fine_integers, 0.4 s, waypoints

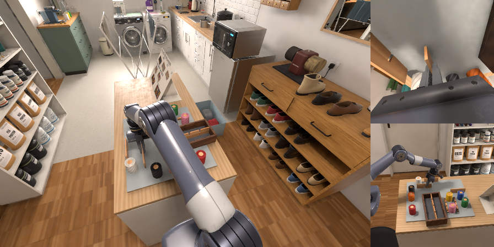R 566 203 49, -40 0 -92, 0 -100 0, 5. Base. Camera 20 131 748, 68 -21 -70, -29 -96 0
56647,20294,4899,-30760,28,6337,509,0,0,0

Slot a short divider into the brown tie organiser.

56665,20330,4895,-30766,30,6355,2209,0,5,-1
